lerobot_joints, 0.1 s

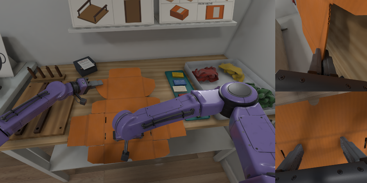R joints 92 23 77 118 -81 -96 128, 401 -3 831, 26 0 -96, 1 100 0, 94. L joints 71 47 99 77 -36 -31 5, 693 135 912, 54 -76 -35, 21 53 -82, 8. Torso joints 685. Base. Head -7 46. Camera 129 -10 1402, 69 -8 -72, -12 -99 0
{"right_j1.pos": 91.9, "right_j2.pos": 22.6, "right_j3.pos": 76.8, "right_j4.pos": 117.8, "right_j5.pos": -80.7, "right_j6.pos": -95.9, "right_j7.pos": 127.9, "right_grip.pos": 100, "left_j1.pos": 71.4, "left_j2.pos": 46.6, "left_j3.pos": 98.8, "left_j4.pos": 77.4, "left_j5.pos": -35.5, "left_j6.pos": -30.8, "left_j7.pos": 5.5, "left_grip.pos": 9, "t1.pos": 684.8, "forward.pos": 0.0, "left.pos": 0.0, "turn_left.pos": 0.0, "pan.pos": -7.0, "tilt.pos": 45.7}

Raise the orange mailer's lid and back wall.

{"right_j1.pos": 93.1, "right_j2.pos": 23.1, "right_j3.pos": 77.5, "right_j4.pos": 117.8, "right_j5.pos": -78.9, "right_j6.pos": -96.3, "right_j7.pos": 127.0, "right_grip.pos": 100, "left_j1.pos": 71.5, "left_j2.pos": 46.6, "left_j3.pos": 98.7, "left_j4.pos": 77.4, "left_j5.pos": -35.7, "left_j6.pos": -30.7, "left_j7.pos": 5.6, "left_grip.pos": 8, "t1.pos": 684.7, "forward.pos": 0.0, "left.pos": 0.0, "turn_left.pos": 0.0, "pan.pos": -7.1, "tilt.pos": 45.7}
